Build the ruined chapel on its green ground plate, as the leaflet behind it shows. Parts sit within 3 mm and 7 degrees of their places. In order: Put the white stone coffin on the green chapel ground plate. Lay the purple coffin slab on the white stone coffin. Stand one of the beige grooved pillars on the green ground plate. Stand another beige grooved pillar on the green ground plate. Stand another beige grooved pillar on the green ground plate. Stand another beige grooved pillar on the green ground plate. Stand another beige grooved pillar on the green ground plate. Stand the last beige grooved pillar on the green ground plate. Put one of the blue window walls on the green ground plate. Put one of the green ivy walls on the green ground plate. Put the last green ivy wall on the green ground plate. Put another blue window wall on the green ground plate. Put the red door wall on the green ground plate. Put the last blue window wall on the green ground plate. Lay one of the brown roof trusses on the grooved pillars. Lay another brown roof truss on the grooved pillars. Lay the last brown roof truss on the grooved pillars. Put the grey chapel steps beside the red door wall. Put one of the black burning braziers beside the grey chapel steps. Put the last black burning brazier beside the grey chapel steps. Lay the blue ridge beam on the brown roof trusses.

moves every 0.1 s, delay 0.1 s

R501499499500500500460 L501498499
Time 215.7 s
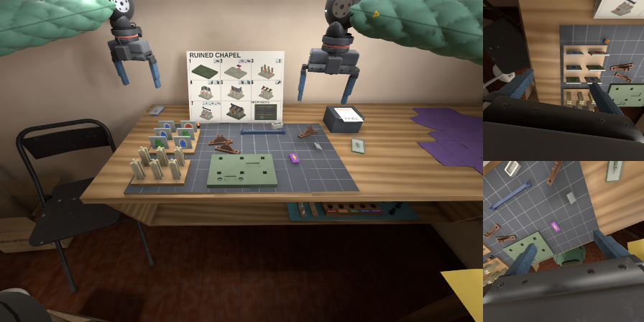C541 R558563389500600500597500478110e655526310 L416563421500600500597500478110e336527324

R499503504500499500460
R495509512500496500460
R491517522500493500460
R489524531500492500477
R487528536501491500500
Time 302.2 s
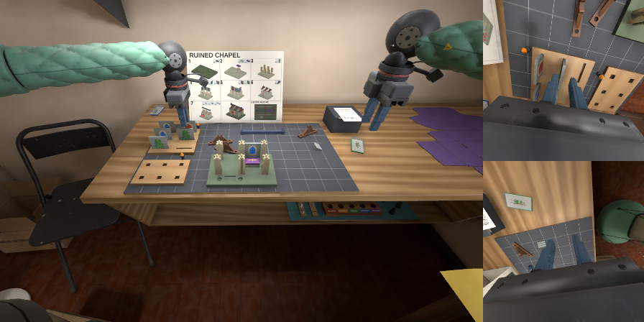C541 R590574374501600500501500400034e677535283 L448594411500600500500500400022e345533338

L500506499
L501501499
hold
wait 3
L501498499
L502498499
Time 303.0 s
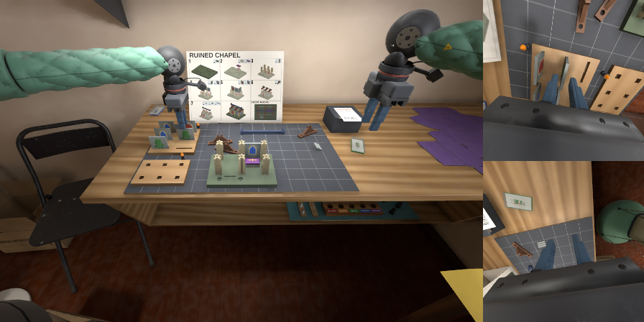C541 R590575374501600500501500400034e676535283 L447597411500600500500500400022e344535337

L503498499
L502498499
hold
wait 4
L500506498
L500514498500499499500
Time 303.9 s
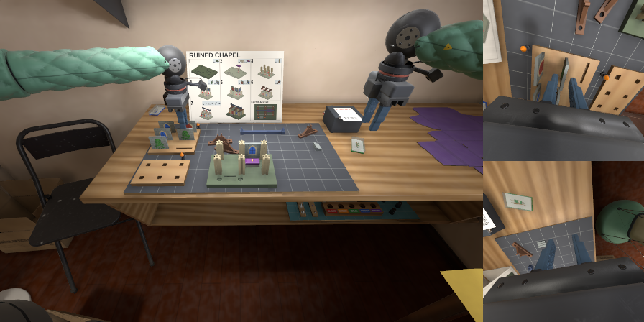C541 R590575374501600500501500400034e676535283 L447597412500600500500500400022e345535338

L500516498
L500512499
L500506499
L501500499
hold
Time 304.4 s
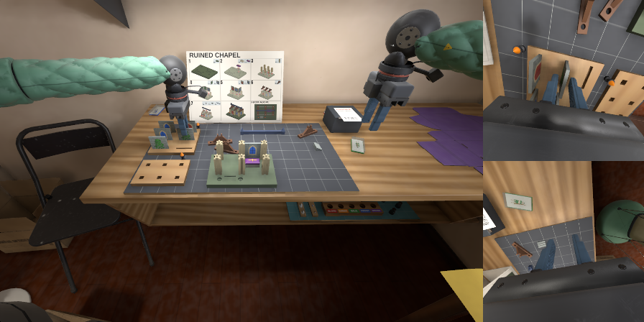C541 R590575374501600500501500400034e677535283 L447604411501600500501500400022e344538338

L501498499500501500478
hold
L500498499
hold
hold
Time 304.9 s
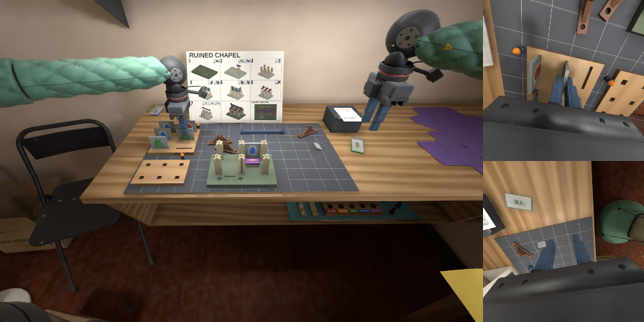C541 R590575374501600500501500400034e676535283 L447604411501600500500500400005e344538338

hold
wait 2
L501486498e505493504
L504474496
L516465489
L529466481
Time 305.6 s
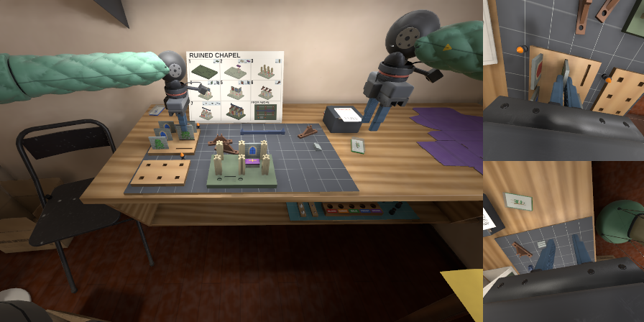C541 R590575374501600500501500400034e677535283 L448599411501600500500500400005e344535337

L539470475e520484516
L542477471e522484517
L544481470e525486519
L544482471e527486520
L543483471e529485520
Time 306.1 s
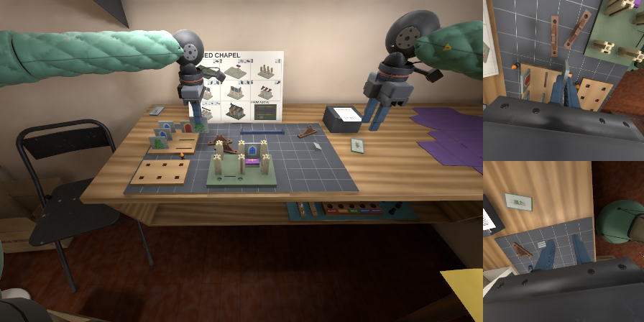C541 R590575374500600500501500400034e676535283 L467585398500600500500500400005e352527343

L543483470
L541486472
L536490475
L523498484
L511505491
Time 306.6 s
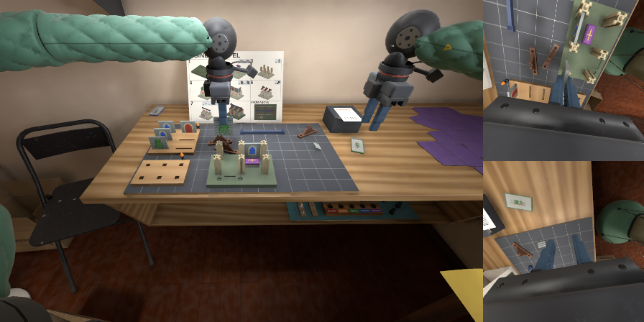C541 R590575374500600500501500400034e676535283 L488578384500600500500500400005e366520352

Le507501505
L500501498
hold
L500499499
hold
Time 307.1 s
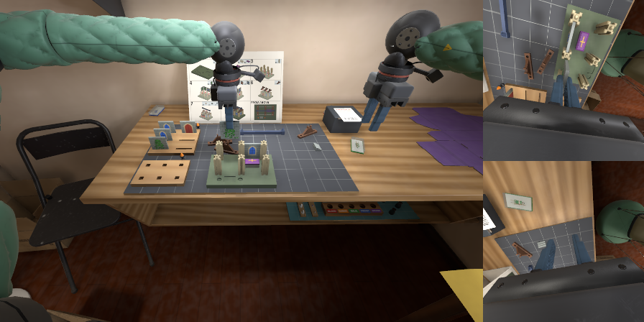C541 R590575374500600500501500400034e676535283 L491580382500600500500500400005e368520353

hold
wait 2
L499499499
L498499499
hold
hold
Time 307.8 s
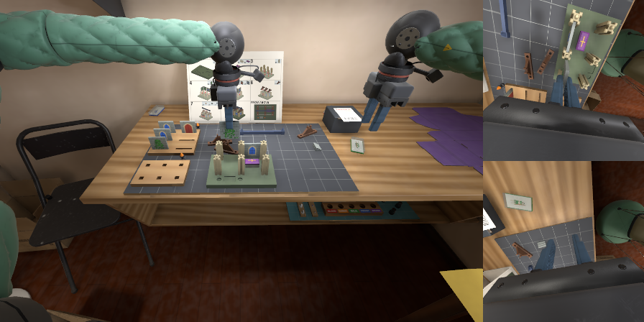C541 R590575374500600500501500400034e676535283 L491580382500600500500500400005e368520353

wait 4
L500501499
L500503498
L500505498
L499505499
L499506499
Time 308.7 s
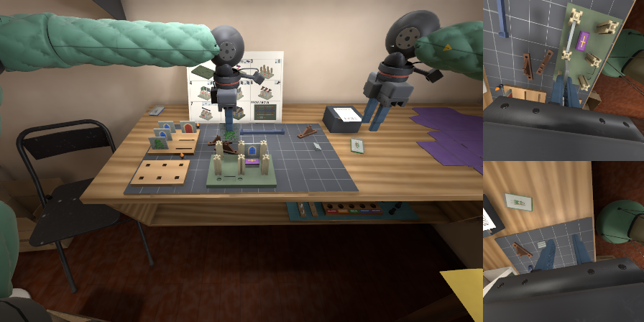C541 R590575374500600500501500400034e676535283 L491582382500600500500500400005e368520353

L500506499
L500506499
L500507499
L499510499
L499514499
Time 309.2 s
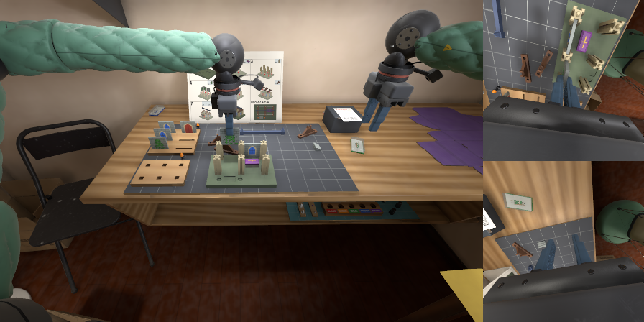C541 R590575374500600500501500400034e676535283 L491586382500600500500500400005e368522354

L499517499e505508505
L500518499e505507505
L500518499
L500518499
L500515499
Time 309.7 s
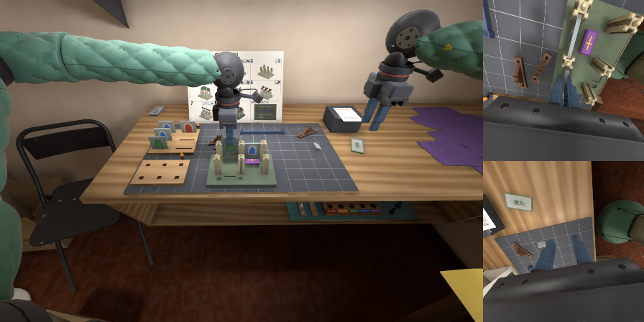C541 R590575374500600500501500400034e676535283 L491596382500600500500500400005e368526355

L499511499
L499505499
hold
L500499499
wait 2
L500499499501500500511
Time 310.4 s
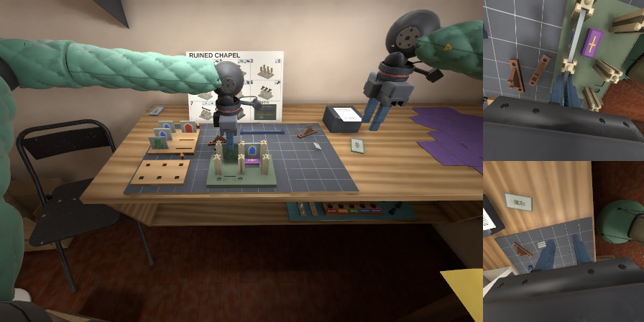C541 R590575374500600500501500400034e676535283 L491600382501600500500500400005e368528356

hold
L499499499500500500500
hold
L499493499
L500482499
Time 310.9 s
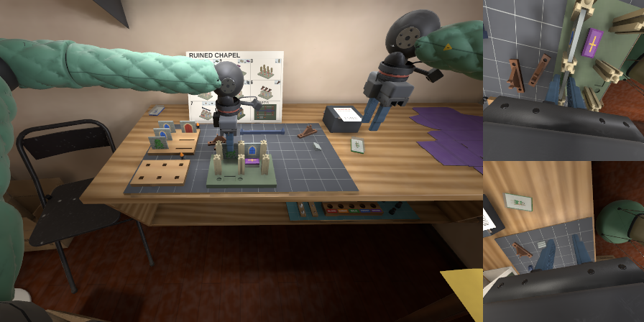C541 R590575374500600500501500400034e676535283 L491600382500600500500500400016e368528356

L495471500e500490497
L487466502e493489492
L474472505500500500506e482495486
L460486508e473505481
L451497511e467511477
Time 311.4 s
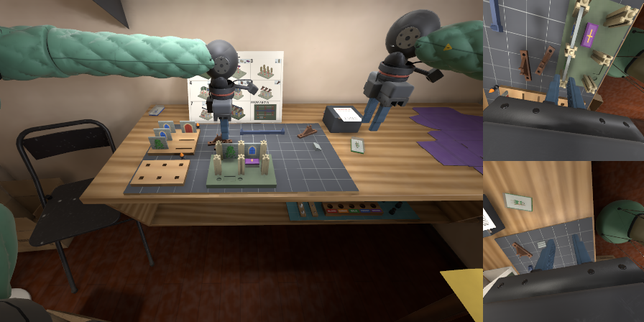C541 R590575374500600500501500400034e676535283 L485588383500600500500500400016e363524351

L448503511e467515476
L449504511e469516476
L451505511e473515477
L451505511e473516476
L451504510e475515476
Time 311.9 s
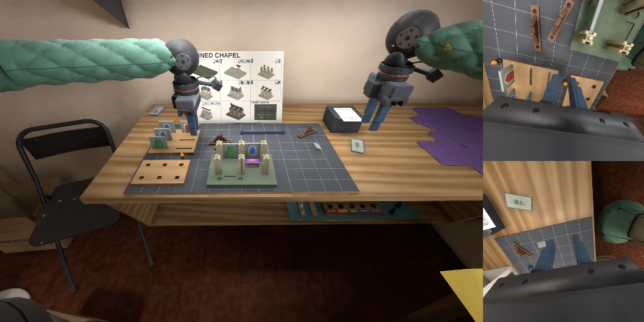C541 R590575374500600500501500400034e676535283 L460589390501600500500500400022e345530337

L451504510e478514477
L450505511e480513477
L452506510e482512478
L459506509
L470507506
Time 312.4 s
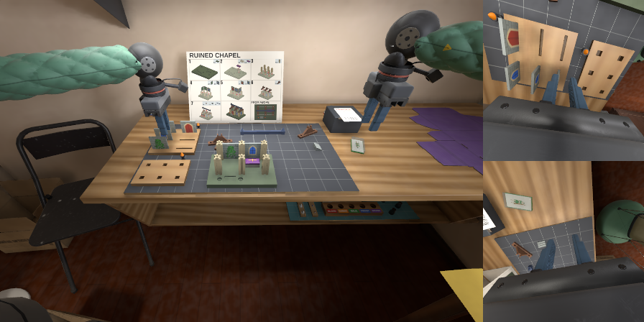C541 R590575374501600500501500400034e677535283 L434593396501600500500500400022e331538322

L487510502
L498508500
L501503499500499501500
hold
hold
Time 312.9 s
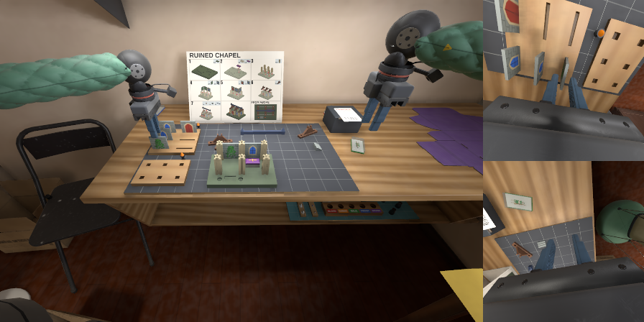C541 R590575374500600500501500400034e677535283 L426597398500600500501500400022e328541318

hold
hold
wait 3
L501498499
L502498499
hold
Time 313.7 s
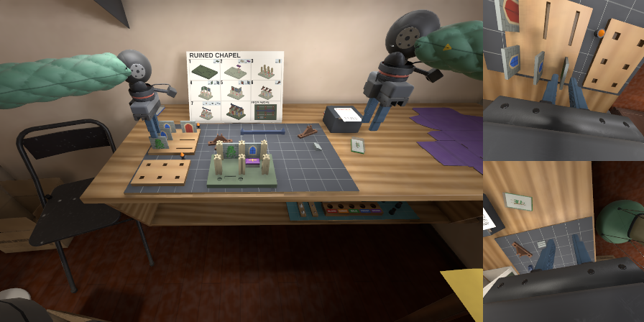C540 R590575374501600500501500400034e677535283 L426597398500600500501500400022e328541318

hold
hold
L501507499
L501515498500501500500
L501516498
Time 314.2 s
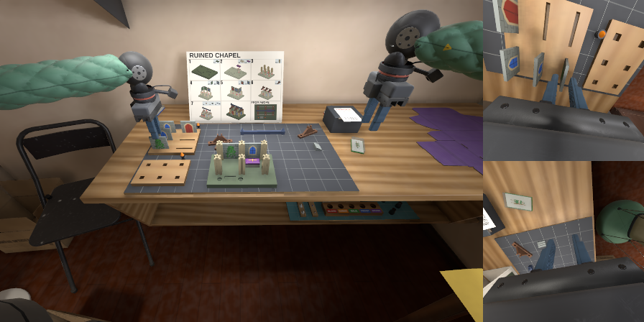C540 R590575374501600500501500400034e677535283 L426599398500600500501500400022e328541318

L501511498
L501505499
hold
hold
L501498499500500500478
hold
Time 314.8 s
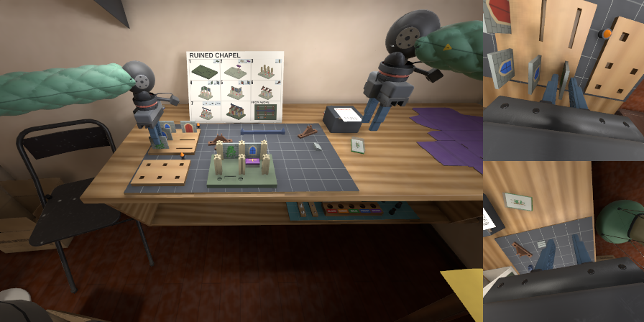C540 R590575374501600500501500400034e677535283 L427604398500600500500500400022e328543318

hold
hold
hold
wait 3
L501487498501499500500
L503477497501498500500
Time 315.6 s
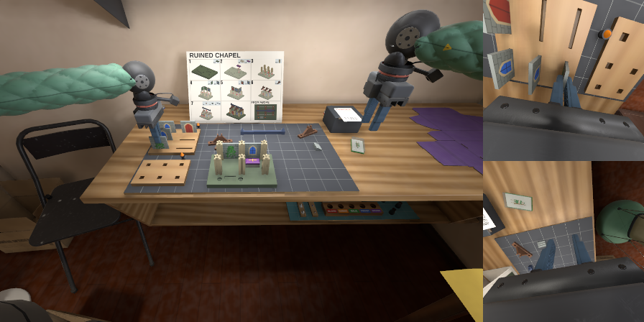C541 R590575374501600500501500400034e677535283 L427604398500600500500500400005e328543318

L510475494500492500500e508488509
L518481492499485500500
L522483490500481500500
L523486489500481500500
L523488489500481500500
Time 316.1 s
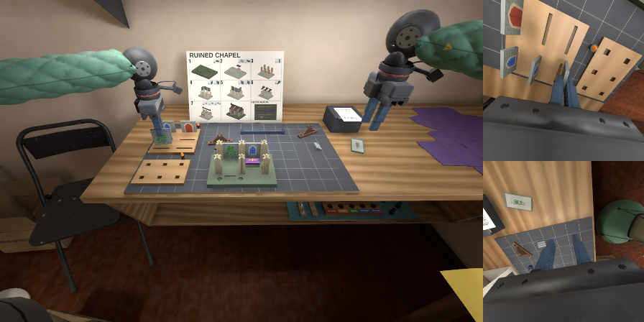C540 R590574374500600500501500400034e677535283 L433594395500600500519500402005e330539321

L524490489500481500500
L524490489500481500500
L524490489500481500500
L525490489500482500500e515489517
L525490488500482500500e515487516
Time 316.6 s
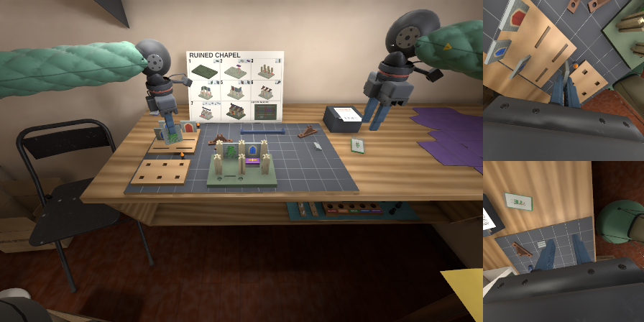C541 R590574374501600500501500400034e677535283 L445589390500600500551500414005e335535327

L524490489500481500500e517488517
L524490489500481499500e516490516
L524490489500481499500
L524491488500481500500
L524491488500482500500
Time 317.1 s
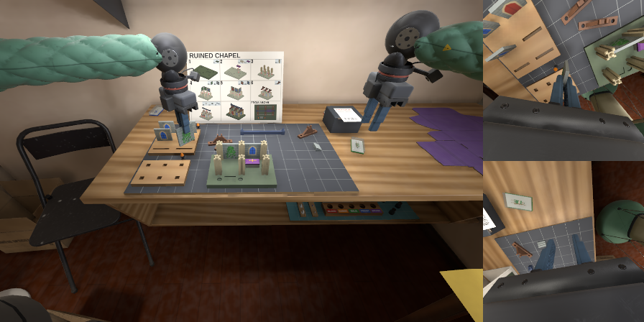C541 R590575374501600500501500400034e676535283 L457585384500600500577500437005e341529333

L524490489500481500500
L524490489500481500500e519487515
L524491489500481500500e520486515
L524491489500481499500e521488515
L524491488500481499500e521489515
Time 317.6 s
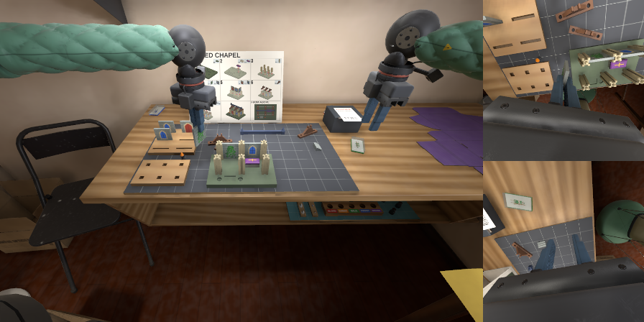C541 R590575374500600500501500400034e676535283 L470581379500600500594500467005e350522339

L524493488500482500500e521489515
L523495489500482500500e522489515
L517500492500487500500
L510504494500493500500
L504504497
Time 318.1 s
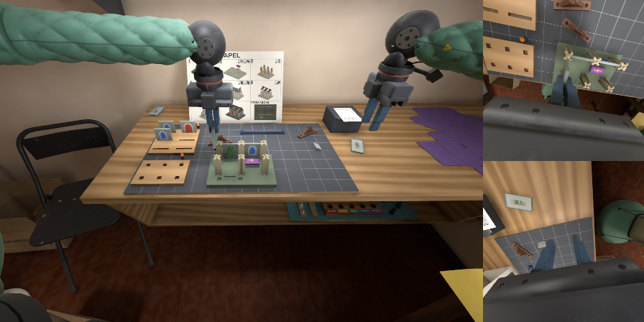C541 R590575374500600500501500400034e676535283 L481579374500600500600500497005e358516345

L501501498500499499500
hold
hold
hold
hold
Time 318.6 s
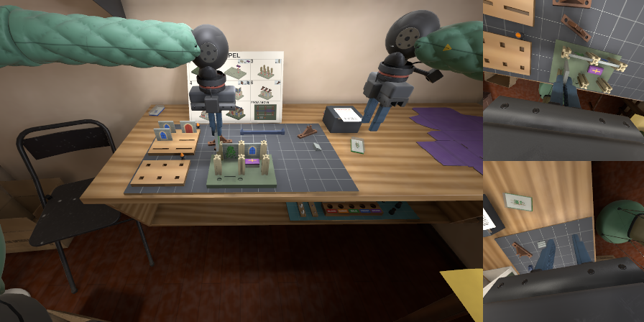C541 R590575374500600500501500400034e676535283 L482580373501600500600499500005e359517346

hold
L499499500
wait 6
L499499499500500501500
L499501499
L499504499
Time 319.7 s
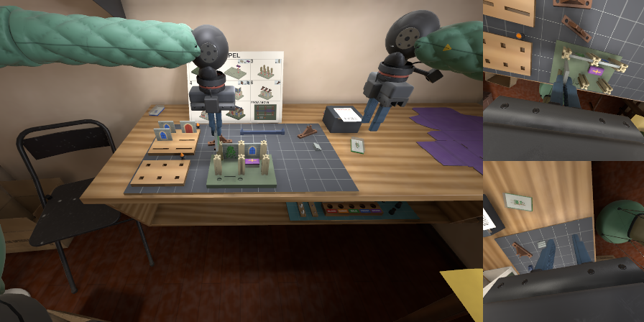C541 R590575374500600500501500400034e676535283 L482581373500600500600500500005e359517346

L499506499
L499507499
L500506499
L500506499
L500507499
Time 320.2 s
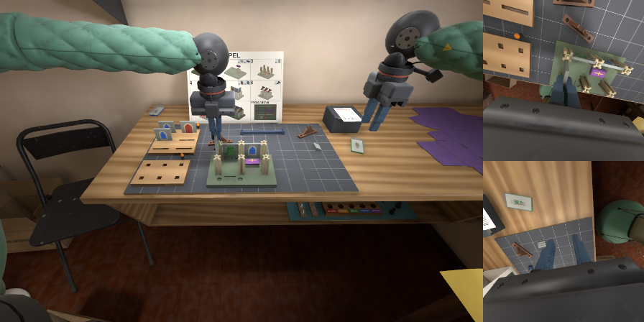C541 R590575374500600500501500400034e676535283 L482584373500600500600500500005e359518346

L500510499
L500514499
L500517499e505507506
L499519499e506507506
L499518499
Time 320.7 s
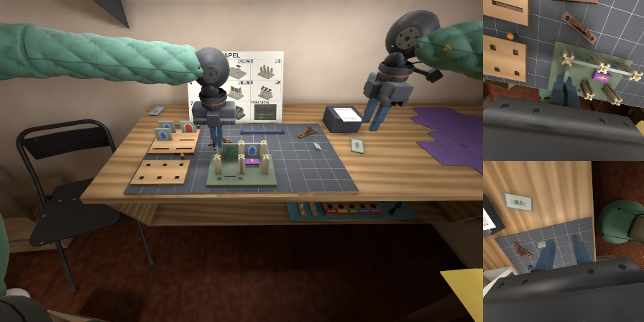C541 R590575374500600500501500400034e676535283 L482592374500600500600500500005e359521347

L500517498
L500515498
L500512499
L499506499
hold
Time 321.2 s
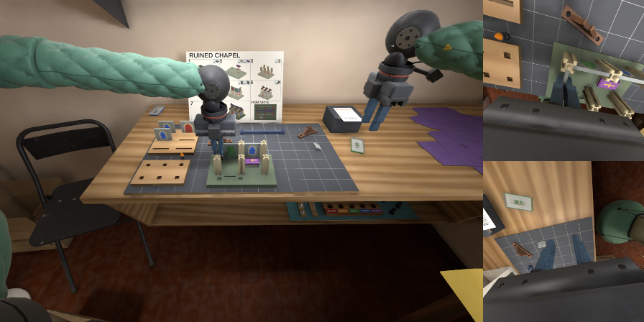C541 R590575374500600500501500400034e676535283 L482600373500600500600500500005e360525349

L500499499
hold
hold
L500499499500500500511
hold
hold
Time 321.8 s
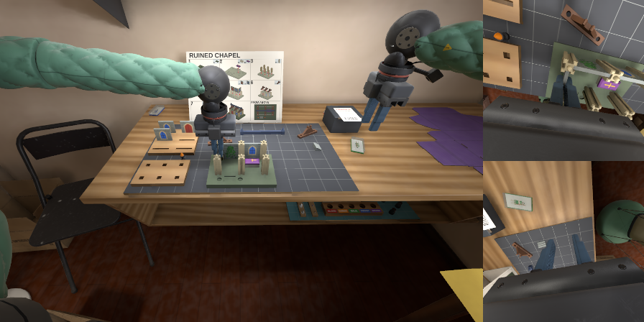C541 R590575374500600500501500400034e676535283 L482600373499600500600501500005e360525349

hold
L499492499
L499481500
L496473502500504500500e500491497
L491473505500511500500e495493494
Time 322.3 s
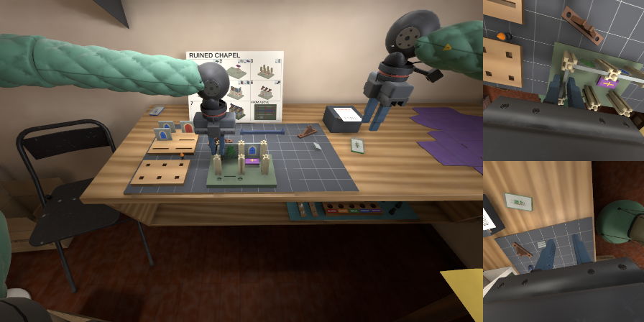C541 R590575374500600500501500400034e676535283 L482597373500600500600500500016e359524348

L485478509500516500506e490499492
L480484512500518500500e489504492
L476490515500519500500e487507491
L475495516500520500500
L475499516500520500500
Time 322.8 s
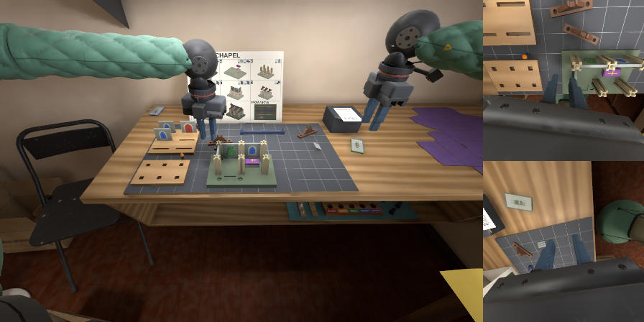C541 R590575374500600500501500400034e676535283 L473587379500600500596500473022e353523343

L475501515500519500500
L475502515500519500500
L475502515500519501500
L475502516501519501500e492507494
L476502516501519500500e492505493
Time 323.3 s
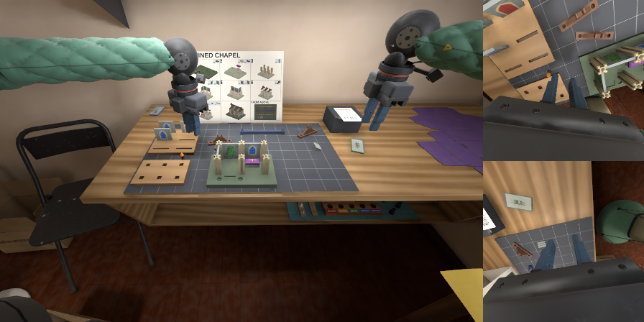C541 R590575374500600500501500400034e676535283 L460588388500600499581500441022e345529337

L476501515500519500500
L475502516500519500500
L476502515500519500500
L476502515500519500500
L476502516501519500500
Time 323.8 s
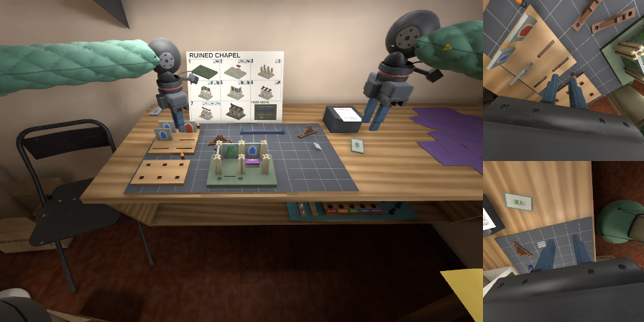C541 R590575374500600500501500400034e676535283 L447590397500600500556500417022e339533331

L476501516501518501500
L476501515500519501500e498502498
L476502515500519500500
L477503515500519500500
L476505515500519500500
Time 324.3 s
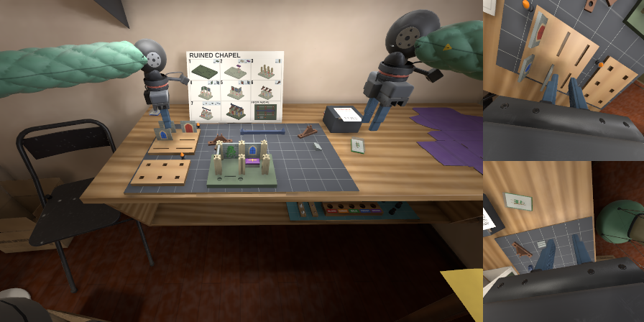C541 R590575374501600500501500400034e677535283 L435592406500600500524500403022e335536327

L481507512501516500500
L488509507501510500500
L495507503
L499503500500501501500
hold
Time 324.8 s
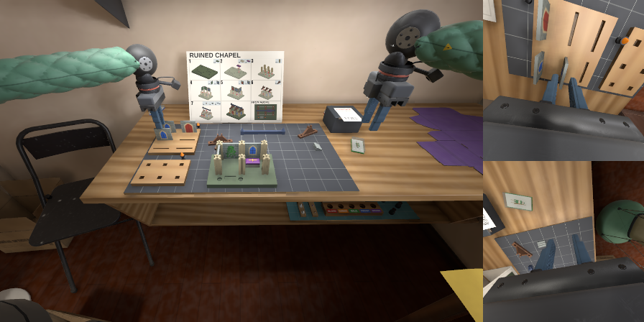C541 R590575374501600500501500400034e677535283 L426596411500600500501500400022e333539325

hold
L500498499
hold
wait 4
L502498499
hold
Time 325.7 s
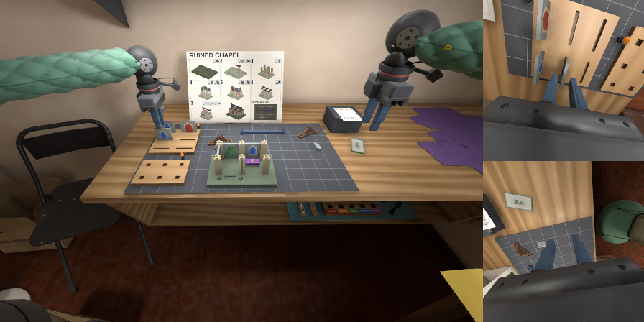C541 R590575374501600500501500400034e677535283 L426597411500600500501500400022e333539325

L501498498
hold
hold
L501506499
L501514500500501499500
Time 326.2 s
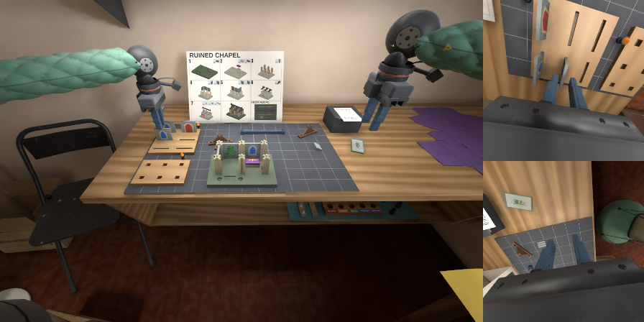C541 R590575374501600500501500400034e677535283 L426597411500600500501500400022e333539325

L501516499e504503506
L501511499e504499505
L501505499e505498506
L501500499e504502506
Le504501506
